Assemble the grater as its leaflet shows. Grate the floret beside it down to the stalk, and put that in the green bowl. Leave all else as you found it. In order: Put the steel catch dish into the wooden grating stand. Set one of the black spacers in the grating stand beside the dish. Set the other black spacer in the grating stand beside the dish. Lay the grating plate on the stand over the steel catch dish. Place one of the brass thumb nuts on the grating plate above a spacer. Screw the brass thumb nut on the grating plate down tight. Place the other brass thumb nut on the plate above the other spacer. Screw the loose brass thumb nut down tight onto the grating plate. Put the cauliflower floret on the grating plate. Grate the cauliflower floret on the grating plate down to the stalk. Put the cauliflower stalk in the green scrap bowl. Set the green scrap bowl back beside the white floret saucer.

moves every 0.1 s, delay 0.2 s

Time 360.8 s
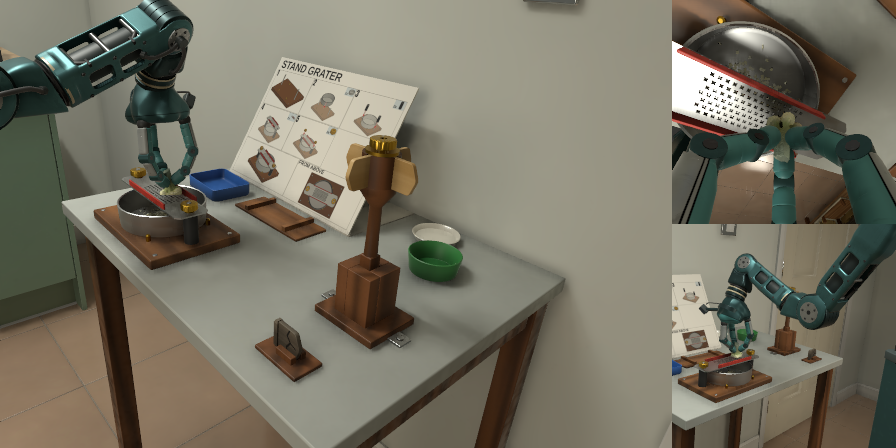C525 R434580447514598485567480429007t500488651i509505650m489506651e394538397

R481495520t499513493i486491490m516484488
R493500508t499513493i486491491m516485488
R506506494t499512493i487491491m515485488
R515507484t499512494i487491492m515485489
R518503480t499512494i487492492m515485489
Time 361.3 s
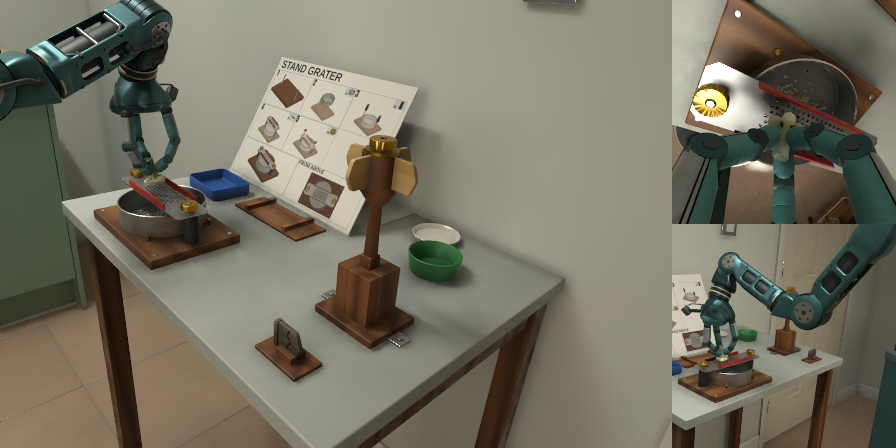C525 R426580455514598485567479429007t500488651i509505650m489506652e391538400

R520503477t499514493i484490489m518484487
R521503478t499516491i481488486m520482484
R519499480t499516491i479487485m522481482
R515496483t499516491i479487485m522481482
R502499498t499517490m523481481
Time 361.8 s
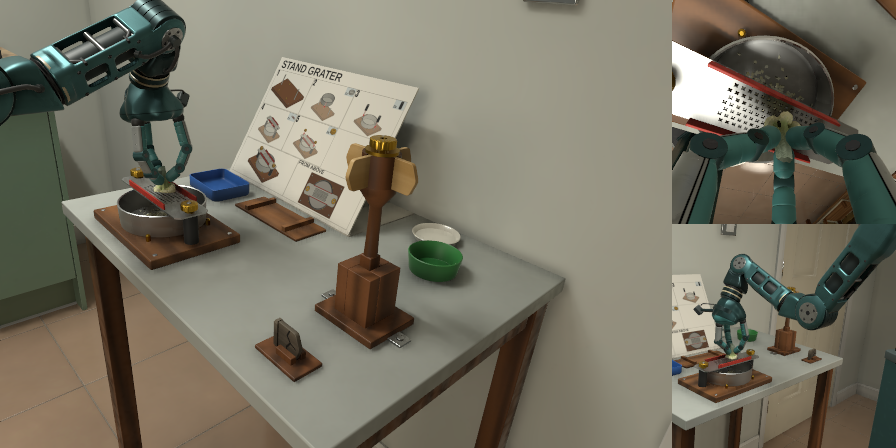C525 R434580447514598486568480429008t500488651i509505650m489507652e394538397

R487504513t499515492i482489487m520482484
R478504523t499511494i487491491m515485488
R476501525t499511494m515485488
R477496525t499512494m515485488
R480496521t499514492i484490489m518483486
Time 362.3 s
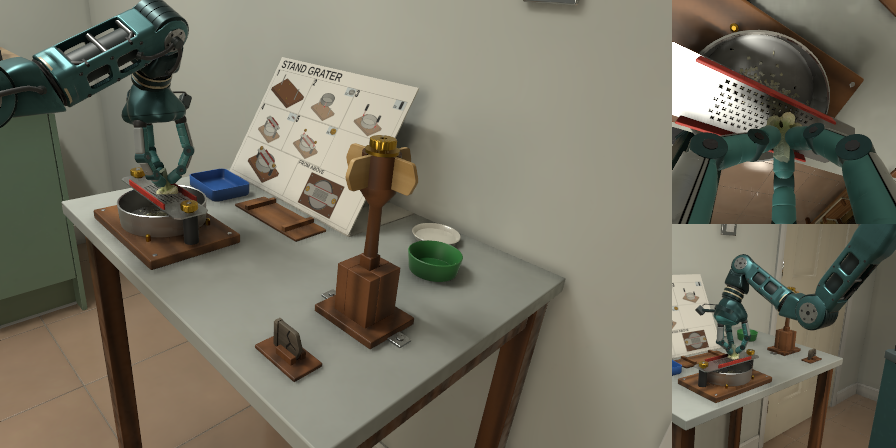C525 R432580449514598485567479429007t500488651i509505650m489507651e393538399

R493500508t499513493i485491490m517484487
R506506493t499512493i486491491m516485488
R515507483t499512493i486491491m516485488
R519503480t499512493i486491491m516485488
R520503478t499515492i482489487m520483484
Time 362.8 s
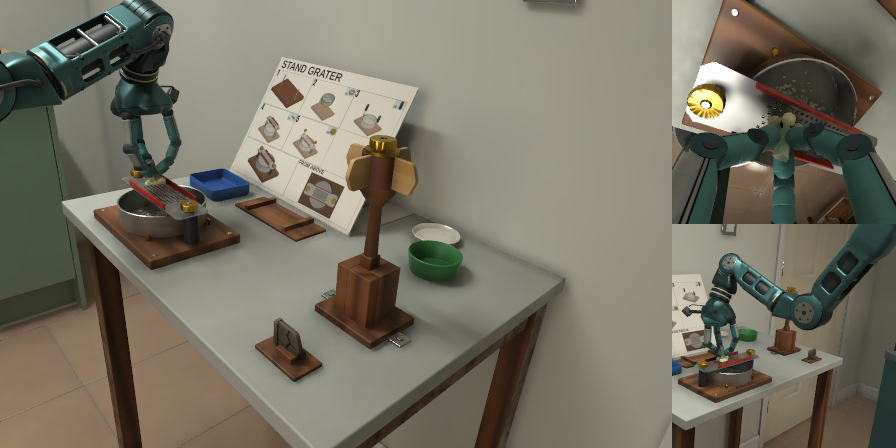C525 R427580455514598485567479429007t500488651i509505650m489507651e391538400

R521503478t499518491i479487484m523481481
R519499479t499520489i476486481m526480478
R514496484t499520489i477486482m526480479
R501499499t499518490i479487484m523481481
R487503514t499513494i485491490m518484487
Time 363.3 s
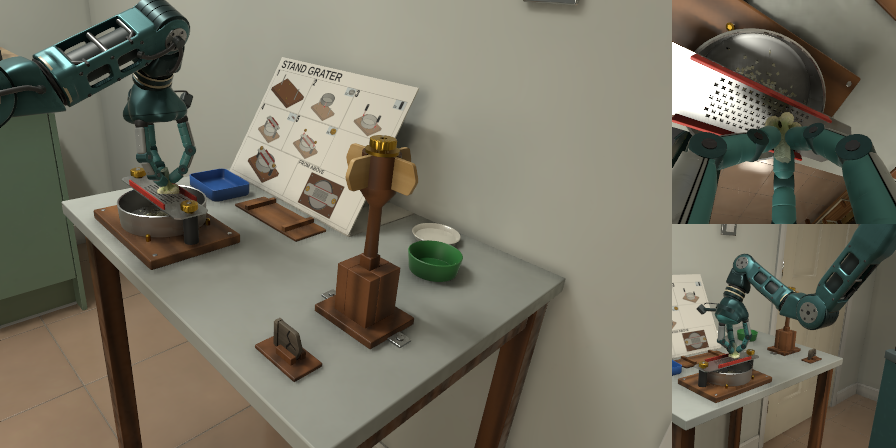C525 R436580445514598486567480429007t500488651i509505650m489506651e395538396

R478504523t499513493i485491490m517484487
R477501525t499513493i485491490m517484487
R477497525t499512493i486491490m517484487
R479495522t499514492i484490489m518483486
R487495514t499513493i486491491m517484487
